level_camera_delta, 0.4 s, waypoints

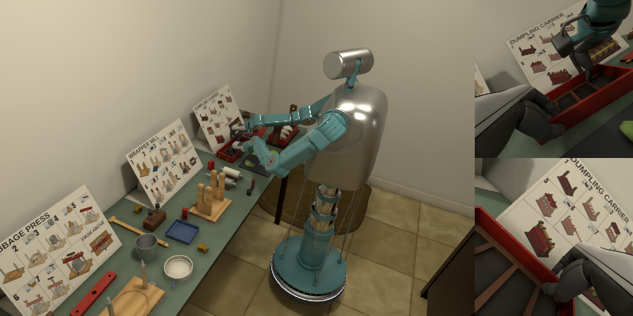R 58 1145 1874, -18 98 11, -84 -21 51, 4, tips 15 33 124, 16 60 126, 6 44 74. L 78 1144 1706, -6 95 31, 86 21 -46, 13, tips 15 -34 125, 21 -62 125, 4 -61 125. Base. Camera 1175, 4 56 83, 100 -7 0

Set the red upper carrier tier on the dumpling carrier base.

R500500500500500500496t500506500i501493499m500500500 L500500500500500500491t500498500i500507500m500507500
